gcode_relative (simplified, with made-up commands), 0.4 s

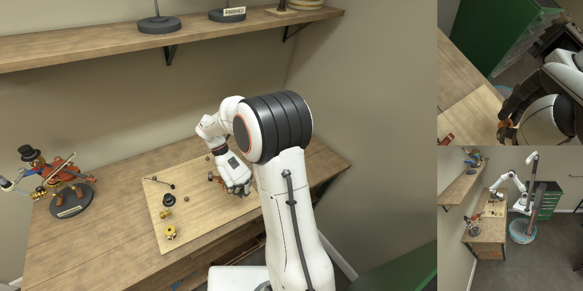R 481 78 90, -1 -1 -100, -72 -69 2, 10, tips 22 49 176, 34 79 178, 9 81 178, -14 61 80, -31 59 72. Base. Head 0 45. Camera 23 157 803, 71 0 -71, 0 -100 0

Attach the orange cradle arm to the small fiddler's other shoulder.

G91 G1 X45.2 Y-22.4 Z52.7 A0.5 B-0.2 C18.0 S0.3
